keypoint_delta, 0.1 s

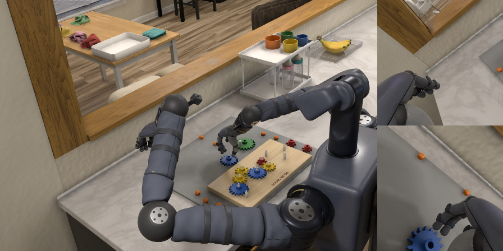R 55 1054 1507, 0 100 0, -73 0 69, 34, tips 15 22 124, 24 71 125, 7 71 125, -10 40 66, -22 39 60. L -159 789 1158, 0 100 0, 72 0 -69, 96, tips 15 12 123, 21 -106 124, 4 -106 125, -13 -107 122, -28 -104 102. Base. Camera 1109, -5 52 85, 100 10 0

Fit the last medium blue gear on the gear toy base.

R500502500496499503503499497t500502500i500498500m500498500r500500500l501500500 L500500500 B500500500
